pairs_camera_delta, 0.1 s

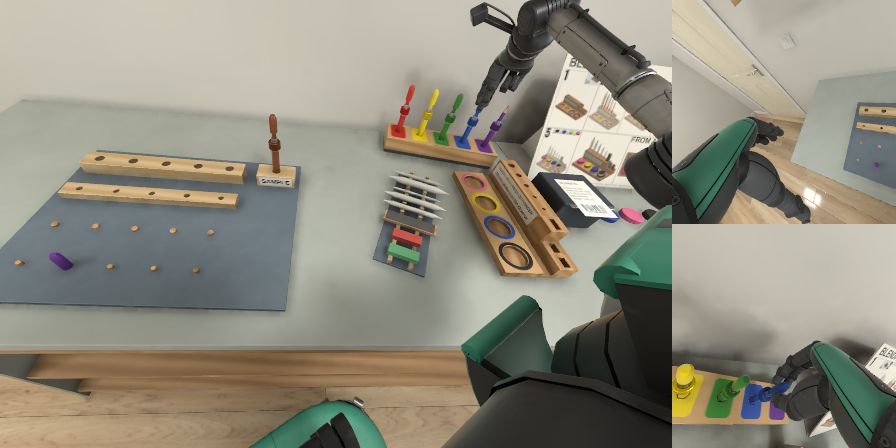R 360 -299 644, -10 63 77, 47 -65 60, 8, tips 15 33 125, 25 56 126, 7 57 125, -10 43 56, -22 42 51. L -441 -157 -34, -12 64 76, 75 55 -36, 96, tips 15 12 123, 21 -106 124, 4 -106 125, -13 -107 122, -28 -104 102. Base. Head -32 39. Camera 1213, 11 -64 -76

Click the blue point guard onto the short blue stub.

R: position x=-3 y=-9 z=-14 rotation rx=+0.1 ry=+0.0 rz=+0.0 grip=+6 thumb thumb_x=+0 thumb_y=-4 thumb_z=+0 index index_x=+0 index_y=+6 index_z=-1 middle middle_x=+0 middle_y=+6 middle_z=+0 ring ring_x=+0 ring_y=+0 ring_z=+1 little little_x=+1 little_y=-1 little_z=+1 | L: position x=+0 y=+0 z=-1 | head pan=+0.0 tilt=-0.1
